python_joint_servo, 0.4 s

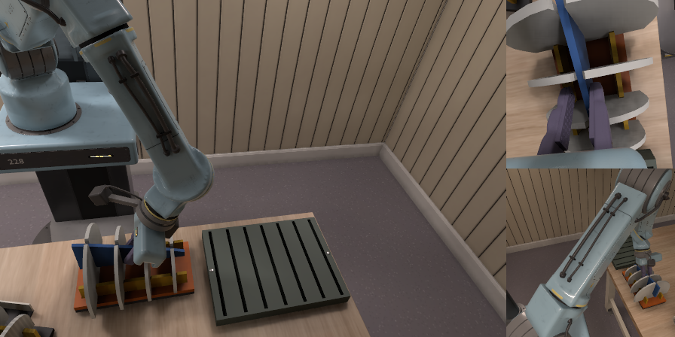R joints -27 49 13 102 -60 69 -41, 485 211 92, 1 -51 -86, -100 0 -1, 18. Torso joints 521. Camera 895 280 641, -71 24 -66, 23 97 10
arm.servo_j([-0.466, 0.848, 0.235, 1.773, -1.045, 1.202, -0.713])
arm.gripper.move(0.018)
torso.move(0.521)

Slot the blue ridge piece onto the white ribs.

arm.servo_j([-0.466, 0.807, 0.242, 1.789, -1.035, 1.227, -0.737])
